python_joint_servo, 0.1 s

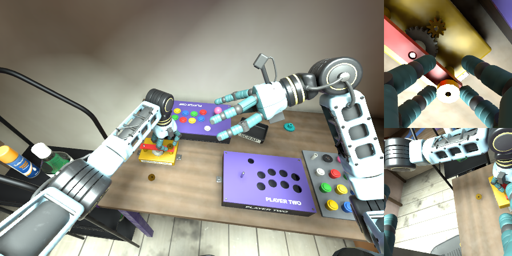R joints 21 39 -3 124 -78 86 -97, 403 -110 380, 7 89 -45, 85 -29 -44, 112, tips 19 -66 131, 19 66 131, -19 66 131, -19 -66 131. L joints 51 -4 -44 50 31 -92 156, 555 38 83, 0 0 -100, 52 -86 0, 24, tips 19 21 131, 19 -20 131, -19 -19 131, -19 20 131. Torso joints 786. Base. Head -7 50. Camera 131 -11 681, 63 -8 -77, -12 -99 0
right.servo_j([0.372, 0.674, -0.045, 2.167, -1.369, 1.503, -1.689])
right.gripper.move(0.112)
right.move_thumb(0.019, -0.066, 0.131)
right.move_index(0.019, 0.066, 0.131)
right.move_middle(-0.019, 0.066, 0.131)
right.move_ring(-0.019, -0.066, 0.131)
left.servo_j([0.886, -0.062, -0.766, 0.866, 0.535, -1.608, 2.716])
left.gripper.move(0.024)
left.move_thumb(0.019, 0.021, 0.131)
left.move_index(0.019, -0.020, 0.131)
left.move_middle(-0.019, -0.019, 0.131)
left.move_ring(-0.019, 0.020, 0.131)
torso.move(0.786)
base.move(0.000, 0.000, 0.000)
head.move(-0.120, 0.879)

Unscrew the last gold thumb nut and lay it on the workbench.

right.servo_j([0.373, 0.674, -0.045, 2.167, -1.369, 1.503, -1.689])
left.servo_j([0.866, -0.052, -0.744, 0.898, 0.517, -1.624, 2.930])
left.gripper.move(0.032)
left.move_thumb(0.019, 0.024, 0.131)
left.move_index(0.019, -0.024, 0.131)
left.move_middle(-0.019, -0.019, 0.129)
left.move_ring(-0.019, 0.018, 0.129)
